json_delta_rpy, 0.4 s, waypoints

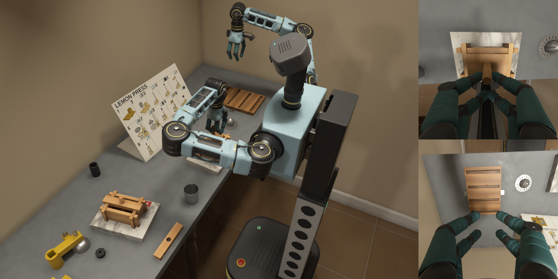R 463 -429 284, 0 0 -100, 2 100 0, 26, tips 18 -21 131, 19 21 130, -19 21 131, -19 -20 131. L 348 -10 163, -1 -5 -100, -3 -100 5, 11, tips 19 11 130, 19 -15 130, -19 -5 131, -19 6 131. Base. Camera -170 977 1113, 37 -65 -67, -88 -48 -1

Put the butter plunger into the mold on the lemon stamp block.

{"right": {"position": {"x": -0.1, "y": -0.2, "z": 0.0}, "thumb": {"thumb_x": 0.0, "thumb_y": 0.8, "thumb_z": 0.1}, "index": {"index_x": 0.0, "index_y": -0.1, "index_z": -0.1}, "middle": {"middle_x": 0.0, "middle_y": -0.1, "middle_z": 0.0}, "ring": {"ring_x": 0.0, "ring_y": -0.7, "ring_z": -0.1}}, "left": {"position": {"x": -0.3, "y": -2.9, "z": -7.9}, "rotation": {"roll": 2.7, "pitch": 0.0, "yaw": 0.3}, "grip": 0.00, "thumb": {"thumb_x": 0.0, "thumb_y": -7.8, "thumb_z": -3.1}, "index": {"index_x": 0.0, "index_y": 13.5, "index_z": -5.9}, "middle": {"middle_x": 0.0, "middle_y": 15.4, "middle_z": -8.1}, "ring": {"ring_x": 0.0, "ring_y": -15.6, "ring_z": -8.2}}}
